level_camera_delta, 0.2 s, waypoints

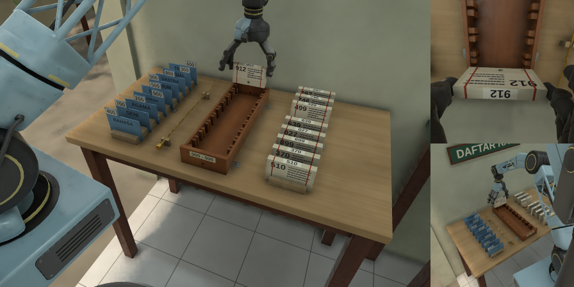R 114 477 989, -1 100 1, -91 -1 41, 118, tips 0 -75 177, 30 95 176, 0 67 178, -30 95 176. Base. Camera 613, -1 64 77, 100 2 0

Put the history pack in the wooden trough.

R500505500500500500485t500510502i500500500m500485501r500500500 B500500500
